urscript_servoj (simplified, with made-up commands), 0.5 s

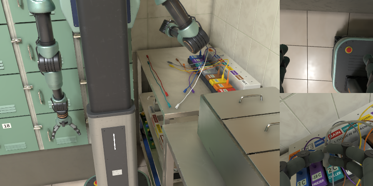R joints -20 34 114 -28 -106 -149, 302 -566 1058, -8 -87 -49, -91 26 -33, 4, tips 0 -12 130, 12 8 131, -12 10 131. L joints -6 2 32 -1 -18 91, 216 263 608, 15 3 -99, 0 -100 -3, 126, tips 0 75 145, 12 -74 147, -12 -74 147. Torso joints 907. Base. Camera -1204 36 1641, 86 -13 -49, -17 -99 -3
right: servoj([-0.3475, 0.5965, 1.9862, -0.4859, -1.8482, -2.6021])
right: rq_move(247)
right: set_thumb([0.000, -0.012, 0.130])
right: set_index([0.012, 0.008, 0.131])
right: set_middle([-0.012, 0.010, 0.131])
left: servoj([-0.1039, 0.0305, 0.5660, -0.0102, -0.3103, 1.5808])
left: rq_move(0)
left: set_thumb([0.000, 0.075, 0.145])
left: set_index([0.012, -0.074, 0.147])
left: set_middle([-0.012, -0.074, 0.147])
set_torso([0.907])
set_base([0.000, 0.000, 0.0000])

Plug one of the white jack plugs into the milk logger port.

right: servoj([-0.3754, 0.4474, 1.5413, -1.0064, -1.5378, -2.6930])
right: rq_move(255)
right: set_thumb([0.000, -0.004, 0.125])
right: set_index([0.012, 0.001, 0.126])
right: set_middle([-0.012, 0.001, 0.126])
left: servoj([-0.1030, 0.0303, 0.5643, -0.0117, -0.3096, 1.5821])
set_base([0.000, 0.000, -0.0004])
